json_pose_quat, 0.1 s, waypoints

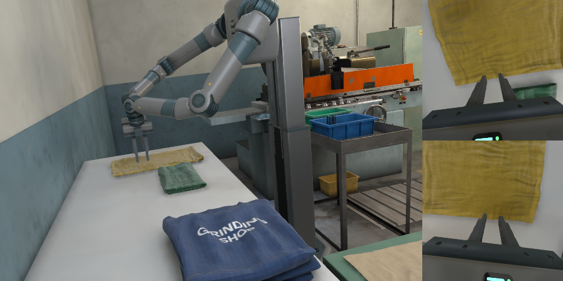R 637 -249 883, 0 11 -99, 100 0 0, 35. L 622 0 884, 1 -10 -99, -100 0 -1, 35. Base. Camera 612 1535 1287, -20 -95 -23, -97 23 -11
{"right": {"position": [0.637, -0.249, 0.883], "rotation": [0.038, -0.706, -0.706, -0.039], "gripper": 0.035}, "left": {"position": [0.622, 0.000, 0.884], "rotation": [0.034, 0.705, -0.708, 0.038], "gripper": 0.035}, "base": [0.000, 0.000, 0.000]}

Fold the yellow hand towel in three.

{"right": {"position": [0.636, -0.252, 0.854], "rotation": [0.035, -0.706, -0.707, -0.039]}, "left": {"position": [0.620, 0.002, 0.854], "rotation": [0.033, 0.704, -0.708, 0.041]}, "base": [0.000, 0.000, -0.001]}
